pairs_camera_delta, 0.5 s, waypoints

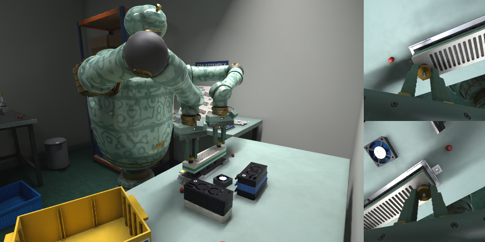R 32 126 745, 1 97 22, -87 12 -48, 23. L 162 89 898, 2 98 21, -96 7 -25, 23. Base. Camera 1179, -1 -98 -22

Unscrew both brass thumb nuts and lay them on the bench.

R: position x=+0 y=+1 z=+0 rotation rx=-1.0 ry=-65.2 rz=-15.1 grip=-11 | L: position x=+0 y=+1 z=+0 rotation rx=-1.0 ry=-65.9 rz=-13.8 grip=-11 | base forward=+0 left=+0 turn_left=+0.0
